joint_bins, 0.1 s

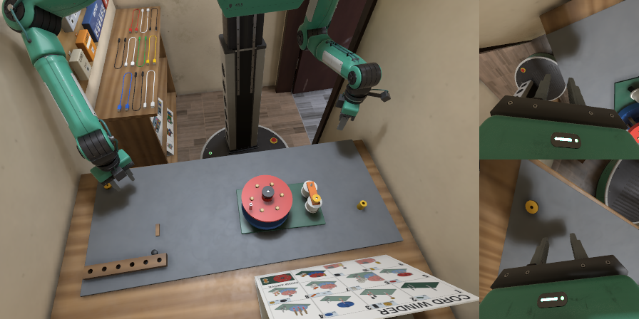R joints -8 68 -30 95 -120 57 166, 363 -536 69, 0 0 -100, -54 84 0, 44. L joints -17 2 0 123 2 -106 55, 338 259 132, 0 0 -100, 82 -58 0, 35. Torso joints 846. Base. Camera 872 -260 851, -54 14 -83, 24 97 0

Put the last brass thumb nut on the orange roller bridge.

123 131 130 123 132 122 130 101 128 128 128 128 128 128 128 81 128 128 128 128
